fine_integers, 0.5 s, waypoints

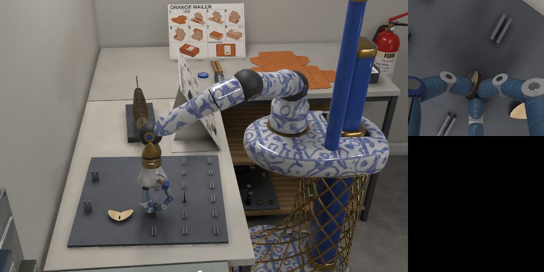R 569 355 35, 1 27 -96, 100 -5 -1, 6, tips 0 -13 133, 7 5 134, -10 6 133. Base. Camera 518 1509 1030, -8 -84 -53, -100 9 1
56921,35546,3532,-21219,-20256,-2852,611,0,-1273,13305,704,511,13353,-1015,590,13281,0,0,0

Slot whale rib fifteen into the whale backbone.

56921,35546,4732,-21298,-20309,-2983,1519,0,980,11540,-1757,-1006,10491,1611,-883,10573,12,-34,5
